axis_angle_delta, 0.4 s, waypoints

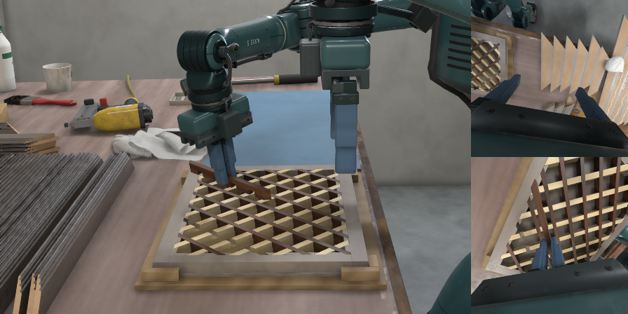R 492 51 106, -12 -13 -98, -71 -68 17, 8. L 328 420 266, 0 -1 -100, 1 100 -1, 110. Base. Camera 379 1240 516, 8 -95 -30, -100 -7 -4

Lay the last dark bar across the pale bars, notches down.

right position: 0.2 0.8 0.0; rotation: 0.20 -0.07 0.98 0.8; gripper: 0.0
left position: 0.0 0.0 0.0; rotation: -0.99 -0.15 -0.06 0.1
base: 0.0 0.0 0.0
